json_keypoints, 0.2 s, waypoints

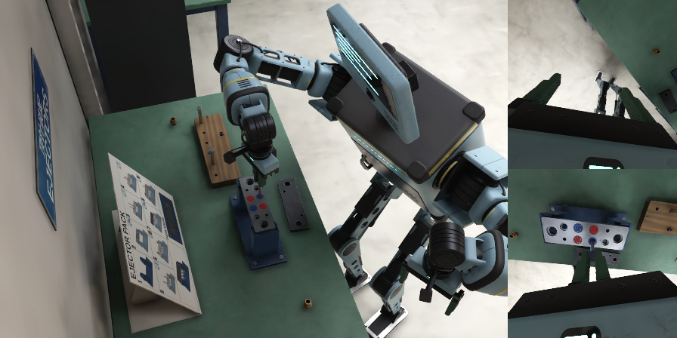R 445 -163 214, 0 0 -100, -7 -100 0, 11. L 387 372 278, -1 0 -100, 17 -99 0, 110. Base. Camera 1078 647 1510, -38 -51 -77, -79 62 -1
{"right": {"points": [444.8, -163.0, 334.0, 445.8, -147.5, 214.0, 443.7, -178.6, 214.0]}, "left": {"points": [388.2, 372.0, 397.9, 398.1, 308.2, 277.6, 376.2, 436.4, 278.2]}, "base": [0.0, 0.0, 0.000]}

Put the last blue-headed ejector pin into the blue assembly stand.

{"right": {"points": [445.0, -163.1, 305.0, 445.5, -153.0, 185.0, 444.1, -173.2, 185.0]}, "left": {"points": [388.7, 371.7, 397.5, 398.4, 307.9, 277.2, 376.5, 436.0, 277.8]}}
